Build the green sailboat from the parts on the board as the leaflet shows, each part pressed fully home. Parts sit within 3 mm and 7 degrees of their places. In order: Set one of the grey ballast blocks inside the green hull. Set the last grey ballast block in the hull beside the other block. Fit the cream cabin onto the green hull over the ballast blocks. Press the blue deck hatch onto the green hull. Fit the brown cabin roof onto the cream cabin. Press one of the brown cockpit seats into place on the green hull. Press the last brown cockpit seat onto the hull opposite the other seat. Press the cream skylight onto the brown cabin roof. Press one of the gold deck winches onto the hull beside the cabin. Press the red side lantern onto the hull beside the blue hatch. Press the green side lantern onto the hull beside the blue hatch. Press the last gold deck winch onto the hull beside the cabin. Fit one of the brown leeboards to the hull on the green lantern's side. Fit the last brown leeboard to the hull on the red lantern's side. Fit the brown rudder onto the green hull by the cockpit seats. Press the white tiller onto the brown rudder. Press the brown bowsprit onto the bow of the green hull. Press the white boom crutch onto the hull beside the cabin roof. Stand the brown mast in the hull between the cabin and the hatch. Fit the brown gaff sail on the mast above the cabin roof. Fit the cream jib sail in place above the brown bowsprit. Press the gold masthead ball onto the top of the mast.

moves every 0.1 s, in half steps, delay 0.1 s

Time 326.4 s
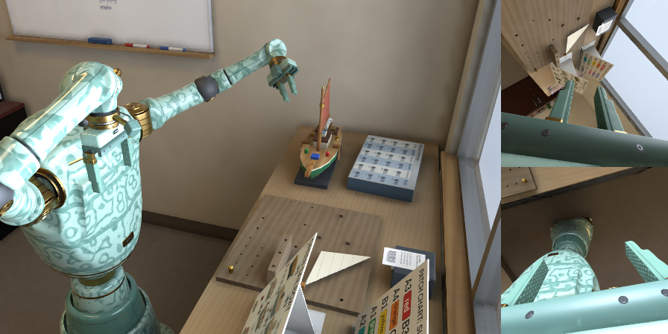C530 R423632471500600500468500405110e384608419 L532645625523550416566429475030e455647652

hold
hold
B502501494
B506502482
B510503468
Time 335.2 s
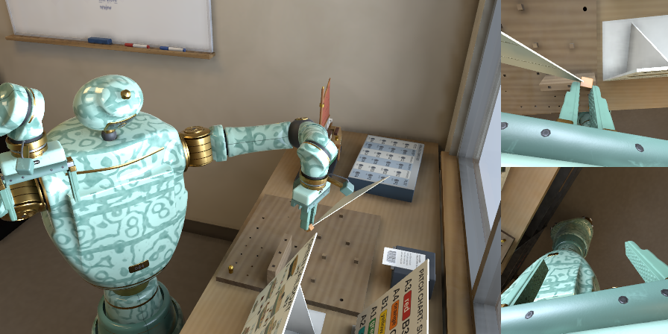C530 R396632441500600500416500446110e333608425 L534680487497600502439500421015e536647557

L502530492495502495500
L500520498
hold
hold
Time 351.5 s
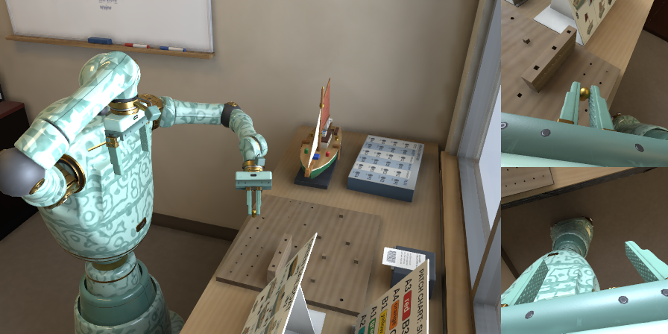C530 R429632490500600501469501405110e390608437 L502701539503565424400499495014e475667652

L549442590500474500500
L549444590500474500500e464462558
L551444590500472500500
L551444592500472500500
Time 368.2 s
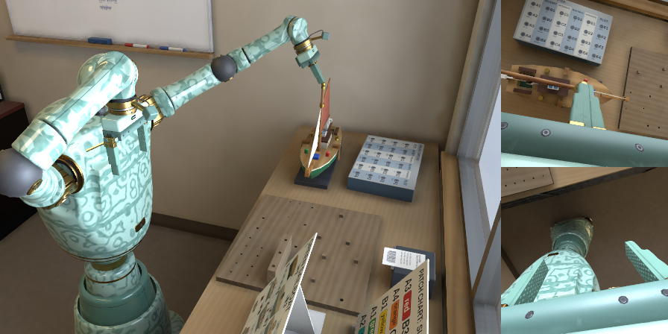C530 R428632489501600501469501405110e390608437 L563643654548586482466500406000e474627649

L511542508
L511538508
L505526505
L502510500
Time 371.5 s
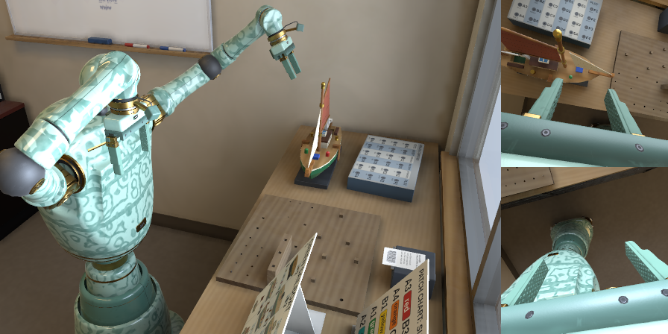C530 R429632490500600500469500405110e390608437 L539634647546587483467499406060e458632670

done
